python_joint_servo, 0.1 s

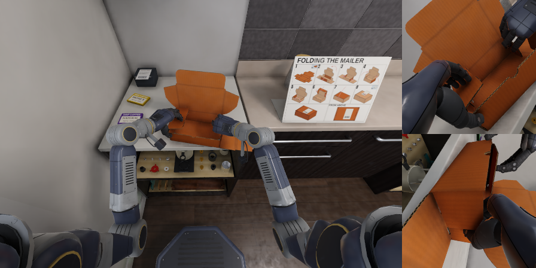R joints 34 19 -43 101 39 -55 -85, 570 -100 43, 78 -7 -62, 17 98 10, 0, tips 15 46 121, 23 58 126, 2 56 127, -10 38 116, -28 50 109. L joints 1 17 1 109 33 -71 -29, 532 101 82, 36 -24 -90, -75 49 -44, 67, tips 15 -5 124, 21 -86 125, 4 -87 125, -13 -88 122, -27 -88 109. Torso joints 468. Base. Camera 105 -1 554, 63 -1 -77, -2 -100 0
right.servo_j([0.588, 0.338, -0.754, 1.759, 0.688, -0.959, -1.481])
right.gripper.move(0.000)
right.move_thumb(0.015, 0.046, 0.121)
right.move_index(0.023, 0.058, 0.126)
right.move_middle(0.002, 0.056, 0.127)
right.move_ring(-0.010, 0.038, 0.116)
right.move_little(-0.028, 0.050, 0.109)
left.servo_j([0.022, 0.301, 0.011, 1.898, 0.571, -1.247, -0.514])
left.gripper.move(0.067)
left.move_thumb(0.015, -0.005, 0.124)
left.move_index(0.021, -0.086, 0.125)
left.move_middle(0.004, -0.087, 0.125)
left.move_ring(-0.013, -0.088, 0.122)
left.move_little(-0.027, -0.088, 0.109)
torso.move(0.468)
base.move(0.000, 0.000, 0.000)

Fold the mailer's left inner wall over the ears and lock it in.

right.servo_j([0.576, 0.350, -0.756, 1.724, 0.688, -0.974, -1.460])
right.move_thumb(0.020, 0.073, 0.106)
right.move_index(0.019, 0.033, 0.115)
right.move_middle(0.004, 0.042, 0.120)
right.move_ring(-0.013, 0.048, 0.122)
right.move_little(-0.028, 0.051, 0.109)
left.servo_j([0.014, 0.326, 0.005, 1.875, 0.554, -1.241, -0.503])
left.gripper.move(0.065)
left.move_thumb(0.015, -0.007, 0.124)
left.move_index(0.021, -0.087, 0.125)
